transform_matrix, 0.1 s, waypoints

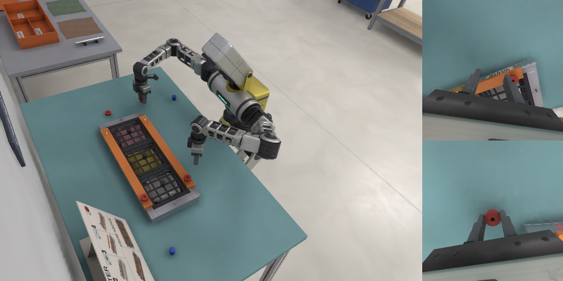R 371 -392 42, 0 0 -100, -15 99 0, 32. L 366 185 137, 0 0 -100, 59 81 0, 50. Base. Camera 913 960 1267, -43 -54 -73, -84 54 9
right matrix: -0.989 -0.146 0.003 0.371 -0.146 0.989 -0.001 -0.392 -0.003 -0.001 -1.000 0.042; gripper: 0.032
left matrix: -0.805 0.593 -0.001 0.366 0.593 0.805 -0.003 0.185 -0.001 -0.003 -1.000 0.137; gripper: 0.050
base: 0.000 0.000 0.000

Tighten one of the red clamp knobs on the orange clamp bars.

right matrix: -0.974 -0.227 -0.003 0.376 -0.227 0.974 0.000 -0.377 0.003 0.000 -1.000 0.068; gripper: 0.020
left matrix: -0.914 0.407 -0.001 0.375 0.407 0.914 -0.003 0.190 0.000 -0.003 -1.000 0.134
